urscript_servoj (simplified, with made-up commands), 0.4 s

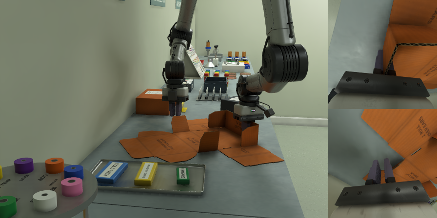R joints -4 37 -63 111 13 -73 15, 164 -148 62, 0 6 -100, -78 63 4, 13. L joints 4 28 -106 104 -4 -76 16, -26 86 30, 0 0 -100, 100 1 0, 3. Torso joints 600. Base. Camera 695 1258 432, -32 -92 -23, -95 32 0
right: servoj([-0.0761, 0.6445, -1.1080, 1.9458, 0.2302, -1.2713, 0.2531])
right: rq_move(220)
left: servoj([0.0686, 0.4903, -1.8516, 1.8114, -0.0716, -1.3197, 0.2762])
left: rq_move(248)
set_torso([0.600])
set_base([0.000, 0.000, 0.0000])

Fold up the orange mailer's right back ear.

right: servoj([0.0103, 0.5515, -1.2294, 1.9375, 0.2031, -1.3846, 0.1265])
right: rq_move(217)
left: servoj([0.0706, 0.4811, -1.8533, 1.7788, -0.0645, -1.2960, 0.2675])
left: rq_move(254)
set_torso([0.599])
